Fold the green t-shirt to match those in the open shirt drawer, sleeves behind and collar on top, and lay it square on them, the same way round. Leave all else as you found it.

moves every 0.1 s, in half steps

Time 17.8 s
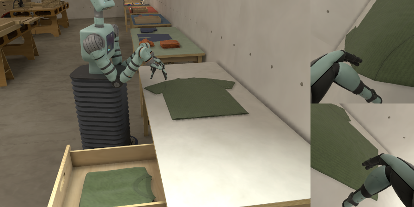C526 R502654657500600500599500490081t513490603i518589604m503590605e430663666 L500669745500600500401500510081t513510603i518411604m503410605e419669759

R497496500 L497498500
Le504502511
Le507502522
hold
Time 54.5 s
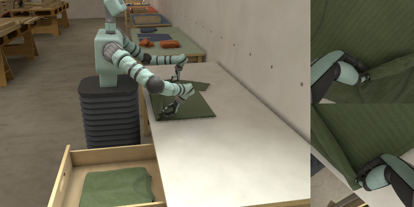C526 R509688596405527487527596504000t514536603i517549605m504548604e497624551 L525688724415551489449414493000t514462603i519451605m502458603e478644740

L500496500500500503500
hold
L496496499
hold
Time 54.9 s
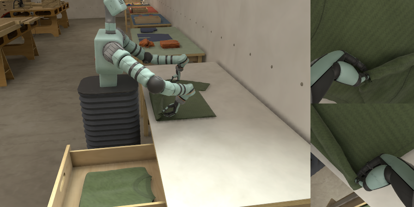C526 R510688596404526487526596503000t514536603i517549605m504548604e498624552 L525688724414550489450413493000t514462603i519451605m502458603e479642741

hold
hold
hold
R497496500
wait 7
Lt504470481i497525487m502507496
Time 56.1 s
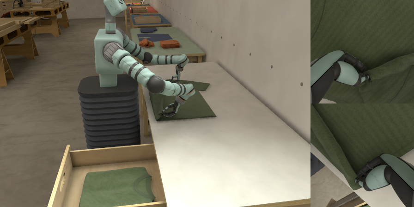C526 R510687596404526487526596503000t514536603i517549605m504548604e498623552 L525688724414550489450413493000t514463603i519451605m502458603e478643741

L497494500t502481490i498517492m502503498e503494505
L499494502t500502499i499502498m502493501e506490508
L502492501t499507502i499500500m501494502e508490506
L504492501500498497500t499514502i499494500m501488502e506492505
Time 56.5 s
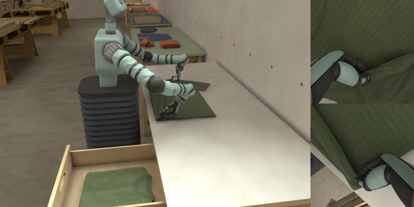C526 R510687596404526487526596503000t514536603i517549605m504548604e498624552 L526687724414550489450413493000t513465603i518451605m503453604e479641742

L509492502499498492500t499511502i499496501m501493502e503494505
L517490504502500486500t500511500i500492500m501491500e503490505
L525490505503500481500t500502500i500499500m500499500e506488505
L529486503502500479500t500505500i500495500m500495500e503494505
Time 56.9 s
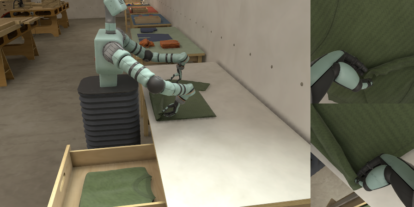C526 R510687596404526487526596503000t514536603i517549605m504548604e498623552 L530686725420558489442419492020t513477605i518445605m504444605e479639744

L529484503504500474500t500501500i500498500m500499500
L527484505505500473500t500506500i500493500m500494500
L527484505505500473500t500501500i500499500m500499500
L523480504503500471500t500505500i500496500m500496500
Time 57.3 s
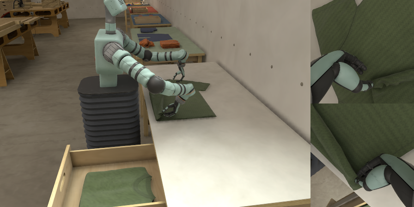C526 R510687596404526487526596503000t514536603i517549605m504548604e498624552 L537684726431572491429430490027t513480605i518440605m504441605e478640746

L520474504503500471500t500502500i500499500m500499500
L519472503503500471500t500503500i500497500m500497500
L519472503505500470500
L519474503505500470500t500502500i500498500m500498500
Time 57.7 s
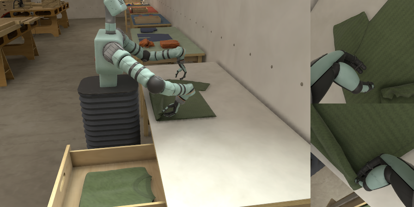C526 R510687596404526487526596503000t514536603i517549605m504548604e498624552 L542680726448585493415448488032t513483605i518438606m503438605e474641749

L519474503503500469500t500502500
L519474503503500469500m500499500
L516474503503500471500
L509484502503500484500
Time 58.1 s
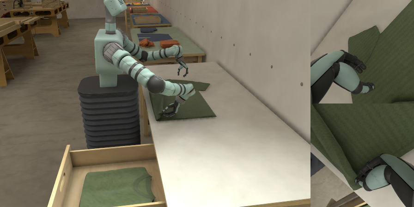C526 R510687596404526487526596503000t514536603i517549605m504548604e498624552 L548674727473596496405472487036t512485605i518437606m503437606e470643752

hold
hold
hold
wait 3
L500498500
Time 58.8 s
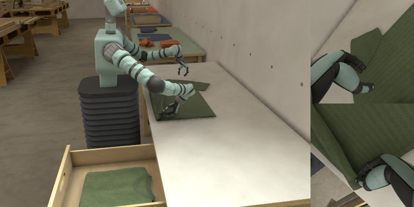C526 R510687596404526487526596503000t514536603i517549605m504548604e498624552 L549674727474597497404474487036t512485605i518437606m503436606e470643752

hold
hold
hold
R509498502499500507500
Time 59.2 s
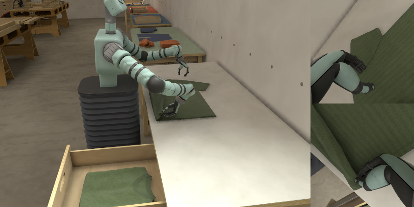C526 R510687596404526487525597503000t514536603i517549605m504548604e498624552 L549674727474597497404474487036t512485605i518437606m503436606e470643752

R519496503498500512500t504530481
R519494503499500507500t502522488i499483492m500492496
R509494502t500505498i500493498m500498499
R504492501t499488502i501505501m500507501
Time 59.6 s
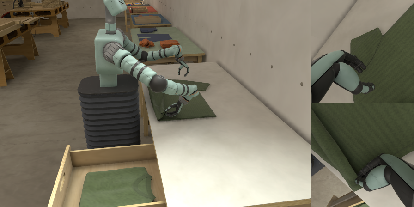C526 R513687597403521487520598503000t513536603i516549605m503548605e501624556 L549674727474597497404474487036t512485605i518437606m503436606e470643752

R504490501t500491502i502502501m500504501
R509490502501500493500t499484502i502509501m500509501
R513490503500500487500t500494501i501503500m500502500
R521490502502500479500t500493500i500506500m500506500
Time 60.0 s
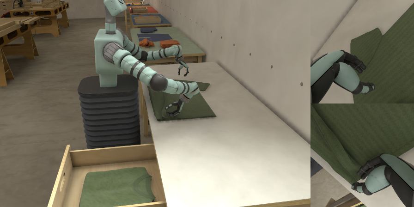C526 R516685597405528487527596503019t513523605i518555605m503555605e501622556 L549674727474597497404474487036t512485605i518437606m503436606e470643752

R530488505505500473500t500499500i500501500m500501500
R531486503504500467500t500495500i500506500m500506500
R529486503504500464500t500499500i500502500m500501500
R529484503506500465500t500495500i500505500m500504500
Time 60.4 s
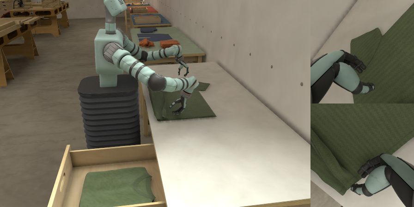C526 R524684598415551488551586507027t513520605i518559605m503559605e499620552 L549674727474597497404474487036t512485605i518437606m503436606e470643752

R527482505506500465500t500499500i500501500m500501500
R523480504506500465500t500497500i500503500m500503500e481500479
R516476503504500467500i500501500e480500478
R513474503505500470500t500498500i500502500m500502500
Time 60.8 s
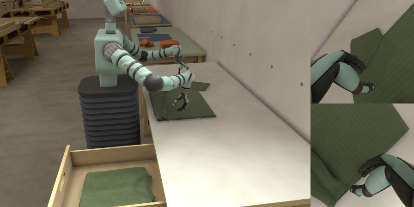C526 R529681599429569490569572509032t512517605i518562606m503562605e495619546 L549674727474597497404474487036t512485605i518437606m503436606e470643752

R514476502505500470500t500498500
R514476502505500470500m500501500
R514476502503502471500i500501500m500501500
R513476503503502471500
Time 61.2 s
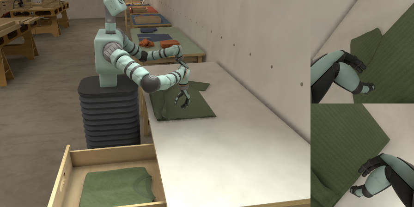C526 R534676600449586493585552511035t512516605i518563606m503563605e491618542 L549674727474597497404474487036t512485605i518437606m503436606e470643752

R512476502505500473500
R504484501504498483500
hold
R499498502
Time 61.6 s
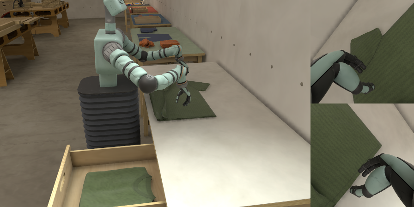C526 R536674600458591495590542513035t512516605i518563606m503563605e489617539 L549674727474597497404474487036t512485605i518437606m503436606e470643752

hold
hold
hold
hold
Re503504500 L497496500e503508497
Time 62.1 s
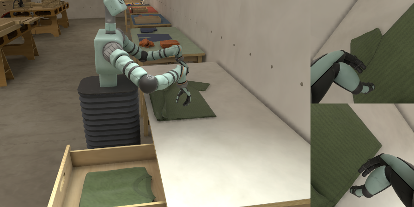C526 R536674600458591494590542513035t512516605i518563606m503563605e489617539 L549674727474597497404474487036t512485605i518437606m503436606e470643752

R497496500e506508500 Le506514500
Re508510496 L499496502e507518504
R500494500498502499500e510510495 L499492502e510520506
Re510512495 Le513522509
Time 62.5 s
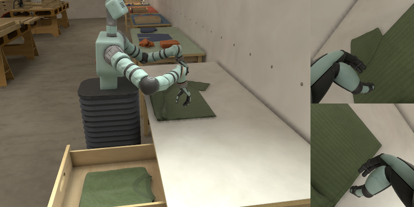C526 R536674600458591494590542512035t512516605i518563606m503563605e490619538 L549674727474597497404474487036t512485605i518437606m503436606e472646753

R497494500500500500500e511512493 Le515526510
Re512512492 Le518528510
Re514514493 Le519528511
Re512516495 Le521526512
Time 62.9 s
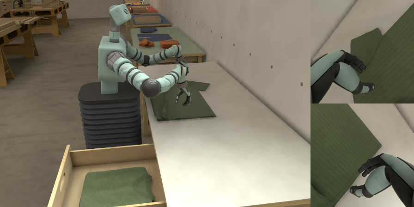C526 R536674600458591494590542512035t512516605i518563606m503563605e492622536 L549674727474597497404474487036t512485605i518437606m503436606e475653755

Re512516495 Le520524514
Re514514496 Le521522515
Re514514496 L497496500e521522515
Re511514496 Le520518514
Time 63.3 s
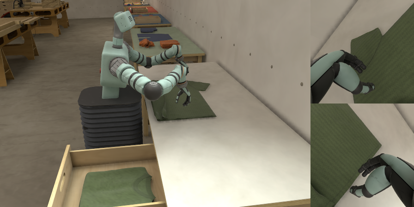C526 R536674600459591494590542512035t512516605i518563606m503563605e494625535 L549674727474597497404474487036t512485605i518437606m503436606e479658759

R497498500e510512498 L499498502e518514513
Re508512499 Le515510510
R498498499e507510501 L497498500e512508508
R500498500e507508501 Le507506504
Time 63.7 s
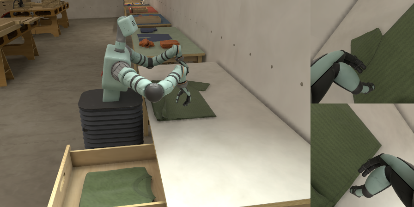C526 R536674600458591494590542512035t512516605i518563606m503563605e496627534 L549674727474597497404474487036t512485605i518437606m503436606e483660762

hold
hold
hold
R497500500
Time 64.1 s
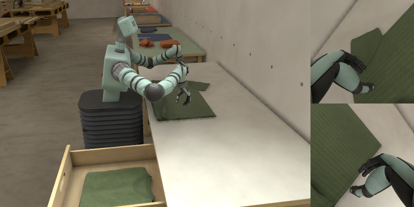C526 R536674600458591494590542512035t512516605i518563606m503563605e496627534 L549674728474597497404474487036t512485605i518437606m503436606e483660762

hold
L500500500
R519502503501500496500 L520502501500500494500
R546508505502500488500i500499500m500499500 L546508505501500490500t500499500m500501500
R560512506501500483500 L557512507502500488500
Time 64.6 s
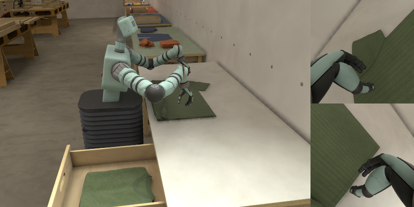C526 R541675600462592495591539512035t512516605i518563606m503563605e498629535 L554675728478597497404477487036t512485605i518437606m503437606e485662759

R563512506503500481500t500501500 L560512506502500488500i500501500
R561510505503500481500 L559510505502500488500
R561510505501500483500i500499500m500499500 L559510505503500487500t500499500m500501500
R560510506501500483500 L559510505502500486500
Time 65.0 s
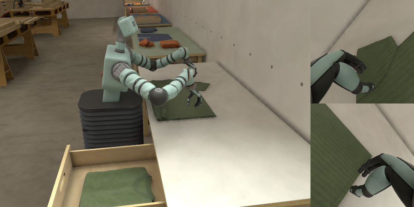C526 R554678601472596496595528513034t512516605i518563606m503563605e501635539 L567678729484599498402484487034t512484605i518437606m503437605e489663753

R560510506503500481500t500501500 L560510506502500486500i500501500
R562510508503500481500 L559510508503500487500
R563510506503500481500i500499500m500499500 L560510506503500487500t500499500i500501500m500501500
R561510505503500481500 L559512505502500486500
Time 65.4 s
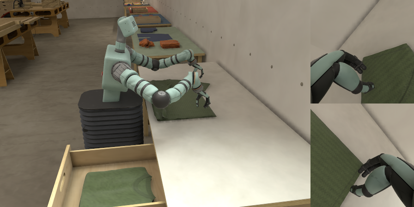C526 R570681603486599498598515513032t513517605i518562606m503562605e504641544 L582681730494600499401494486032t513483605i518438606m503438605e495660748

R560512506503500481500 L557512507500500487500
R547520506500500484500 L550520506501500490500
R531532503500500487500 L540530505
R524538502501500490500 L536536504
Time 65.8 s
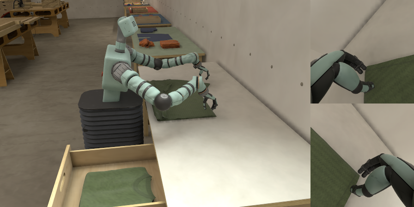C526 R581686604496600499599504513031t513517605i518561605m503561605e506647548 L594686732500600499401500486031t513483605i517439606m504439605e499656743

R521536502501500493500 L534538503
R514524502 L521526502
R503508503500500497500
hold
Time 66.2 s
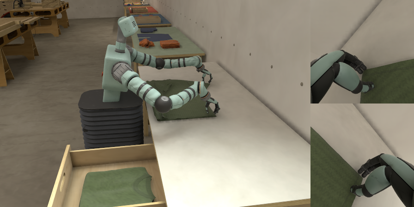C526 R585692604499600500599501513031t513517605i518561605m503561605e507651551 L600692732500600500401500487031t513483605i517439606m504439605e503654739

hold
hold
hold
R498502499 L497504500
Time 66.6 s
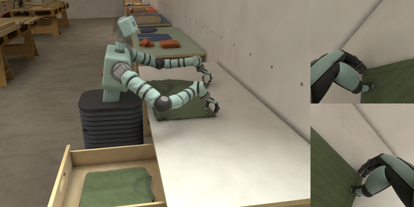C526 R585692604500600500599500513031t513517605i518561605m503561605e507651550 L599692732501600500401500486031t513483605i517439606m504439605e502654739

R498508499 L496508502
R498510499 L495510503
R497508500 L494510500
R497508500 L496510499
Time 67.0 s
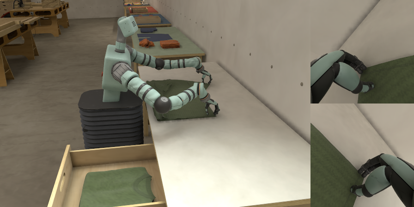C526 R585695604499600500599501513031t513517605i518561605m503561605e506652551 L599695732501600500401500486031t513483605i517439606m504439605e502655739

R497510500 L497510500
hold
Rt500501500i500499500 L494502500t500498500i500502500m500502500
Rt501508498i500494499m500497499 L494504500t501492499i500506499m500503499
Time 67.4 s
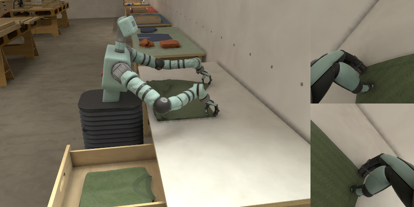C526 R585696604500600500599500513031t513518605i518561605m503561605e506653551 L599696732501600500401501486031t513482605i517439605m504439605e502655738

R497502500t501517496i500489497m500494498 Lt501483496i500512497m500506498
Rt503528490i499482494m500490497 L494504500t503472490i500519494m500510497
R494500500t504532485i499479492m500488496 Lt504469485i499521492m500512496
Rt503523488m501490497 L494500500t503478489m500510497
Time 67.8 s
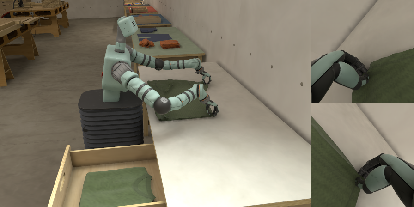C526 R584697604500600500599501513002t514536600i517549602m503553603e506653551 L599696732501600500401501486002t514464600i518452602m504448603e502656738

R494496500t502519490i500484494m501493498 L492498501t502482491
R494496500t502518491 L492498501t503483492i501514495m500504500
R494496500t502519490i497484493m500494499 Lt503482491i501515495
Rt502517492i493487495 L494500500m501505499
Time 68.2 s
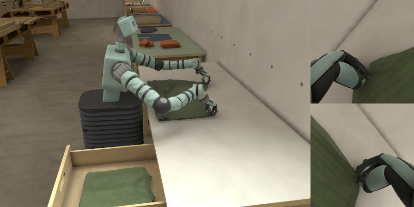C526 R584697604500600500599500513000t515539600i524546603m504548602e505653550 L598696732501600500401501486000t513463601i517451603m503453602e501657739

R496498499t502516493 L493500499t503482491i500516494m501505499
R494498500t504515493i498485494 L492500501t503482492
R494498500t505518490i499482492m500492497 Lt503479490i500517493m500506498
Rt505519490m501491497 L494502500t503476487i498519491m500507497
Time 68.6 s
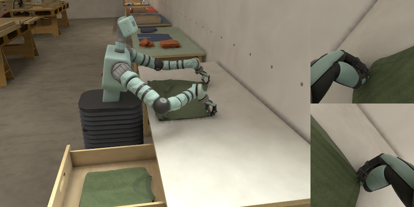C526 R583696604500600500599500513000t512539600i519547604m503548604e505653550 L597696732501600500401501486000t514463601i521453604m504454603e500657740

R496500499t505522487i497480490m501490496 L494502500t503475485i496519490m500508496
Rt506524486i499478489m501489496 L492502501t504473484i495520490m500509496
R496500499t506525485m501489495 Li497521489
Ri498478488m501488495 Li498522489
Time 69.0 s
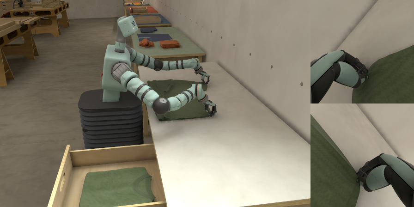C526 R582696603500600500599500513000t512539601i518547605m504547604e504653549 L597696732501600499401501486000t512462602i518454604m503456603e500658740

R497500500t506526484i498477488 L496502502t505472483m501509495
Li497523488
Rm499488494 Lm502510495
Lt505471482
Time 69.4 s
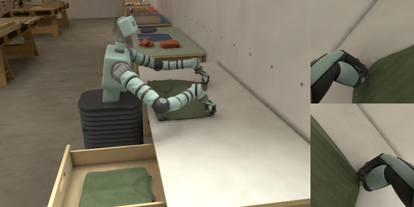C526 R582696603500600500599500513000t512539601i518546605m505547605e504653549 L596696732501600499401501486000t513462602i519454605m503456603e500658740

Rt505527483m499488494 Lt505471482i497523487
hold
Ri498477487
hold
Ri498476487
L497502500
R498498499m502488494 L497498500
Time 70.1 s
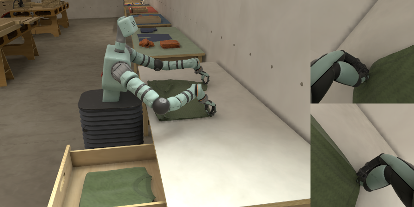C526 R582696603500600500599500514000t511538601i518546605m502546604e504653549 L596696732501600500401501486000t514462602i519454605m507456604e500658740

R497496500 L496492499
R497494500 L496486499
R496492499 L494484500
R496492499 L493482499
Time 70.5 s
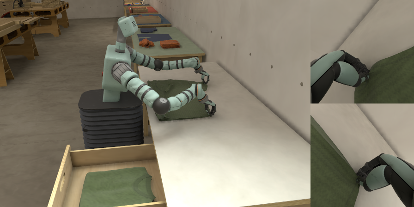C526 R582696603499600500599501513000t512538602i518546605m505546605e504652549 L596694732500600500401500486000t514462602i519454605m507456604e499658741

R496490499 L493480499
R494488500 L490476499
R494488500 L488470498
R494486500 L486466498
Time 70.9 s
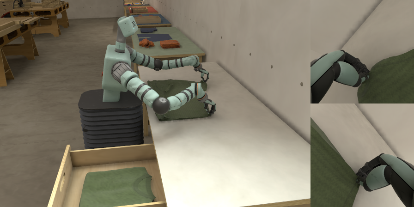C526 R581694603500600500599501513000t512538602i518546605m505546605e504652548 L595689731501600500401501486000t514462602i519454605m507456604e499658742

R493486499 L484466500
R493486499 L484466500
R493486499501500498500 L486466498
R492486501501500496500 L480464496
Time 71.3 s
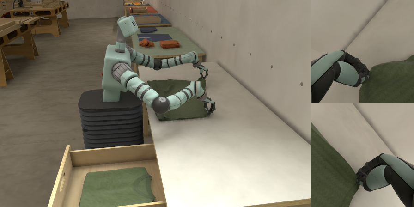C526 R580691603500600500599500513000t512538602i518546605m505546605e504650547 L592682731501600500401501486000t514462602i519454605m507456604e498657744

R490486499502500494500 L474464496
R488486498501500493500 L473464498
R487486500501500493500 L473462498
R489486501501500493500 L471462497
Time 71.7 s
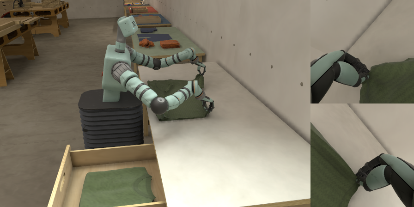C526 R578689603505600501599495513000t512538602i518547605m505547605e501650545 L587675730501600500401501486000t514462602i519454605m507456604e496658747

R490486499501500493500 L471462497
R488488498501500493500 L470466498
R487488497501500493500 L467470496
R486486498501500493500 L465472494
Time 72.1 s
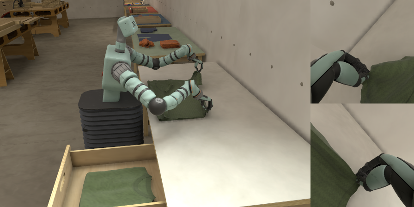C526 R577687602510599501599490513000t512538602i518547605m505547605e499650542 L581668730501600500401501486000t514462602i519454605m507456604e495658749

R484488500501500493500 L467470496
R486488498501500493500 L466470497
R486488498501500493500 L466472497
R486488498501500493500 L464476496
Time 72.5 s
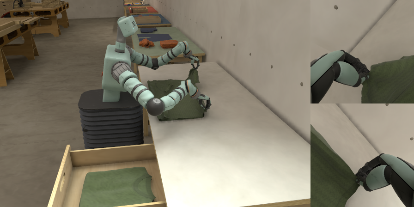C526 R574685602516599502598484513000t512538602i518547605m505547605e496649540 L573662729501600500401501486000t514462602i519454605m507456604e493659752

R483490499502500491500 L463480495
R483490499502500491500 L461480496
R483490499501500493500 L461480496
R483492499501500493500 L461482496
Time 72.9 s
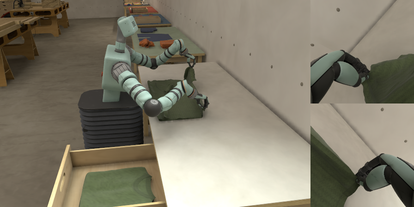C526 R571683602522597503597478513000t512538602i518547605m505547605e493649537 L565658728501600500401501486000t514462602i519454605m507456604e490659755

R483492499501500493500 L460482495
R483492499501500493500 L460486495
R481494497501500493500 L458492493
R481494497499500492500 L457494495
